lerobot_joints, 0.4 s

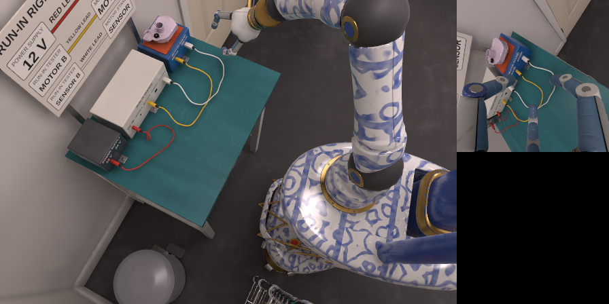R joints 42 26 -5 112 -111 -25 -94, 507 -328 174, 61 -10 -79, -77 17 -62, 65, tips 0 -41 147, 35 20 147, -35 20 147. Torso joints 540. Base. Camera 291 287 1021, 11 -30 -95, -96 -29 -2
{"j1.pos": 42.0, "j2.pos": 25.7, "j3.pos": -4.6, "j4.pos": 112.3, "j5.pos": -110.9, "j6.pos": -25.0, "j7.pos": -94.2, "grip.pos": 46, "thumb_x.pos": 0.0, "thumb_y.pos": -41.2, "thumb_z.pos": 146.7, "index_x.pos": 34.9, "index_y.pos": 20.2, "index_z.pos": 146.8, "middle_x.pos": -35.0, "middle_y.pos": 20.4, "middle_z.pos": 146.8, "t1.pos": 540.4, "forward.pos": 0.0, "left.pos": 0.0, "turn_left.pos": 0.0}

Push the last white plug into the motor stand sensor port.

{"j1.pos": 42.5, "j2.pos": 17.4, "j3.pos": -8.2, "j4.pos": 117.7, "j5.pos": -116.8, "j6.pos": -29.4, "j7.pos": -90.7, "grip.pos": 85, "thumb_x.pos": 0.0, "thumb_y.pos": -70.8, "thumb_z.pos": 146.9, "index_x.pos": 61.9, "index_y.pos": 35.6, "index_z.pos": 146.9, "middle_x.pos": -61.5, "middle_y.pos": 35.5, "middle_z.pos": 147.0, "t1.pos": 540.3, "forward.pos": 0.0, "left.pos": 0.0, "turn_left.pos": 0.0}
